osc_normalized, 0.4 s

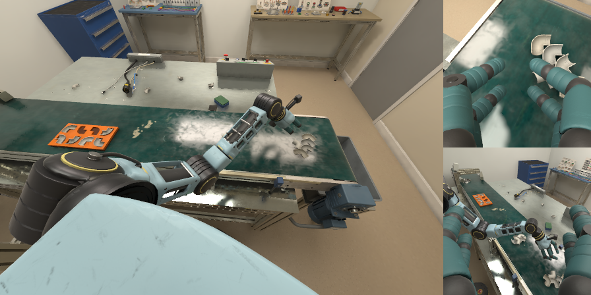R 365 -211 533, 17 97 -16, 98 -16 9, 112, tips 19 -66 131, 19 66 131, -19 66 131, -19 -66 131. L 649 6 100, 60 -44 -67, -59 -81 0, 26, tips 19 21 131, 19 -21 131, -19 -21 131, -19 21 131. Base. Head 30 55. Camera 114 39 560, 50 28 -82, 50 -87 0

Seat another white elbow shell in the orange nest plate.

[0.015, -0.024, -0.008, 0.004, 0.002, 0.000, -1.00, 0.000, 0.000, 0.000, 0.000, 0.000, 0.000, 0.000, 0.000, 0.000, 0.000, 0.000, 0.000, 0.005, -0.014, -0.008, 0.001, 0.005, 0.000, 0.54, 0.000, 0.000, 0.000, 0.000, 0.000, 0.000, 0.000, 0.000, 0.000, 0.000, 0.000, 0.000, 0.166, -0.409, 0.004, 0.000, 0.000]
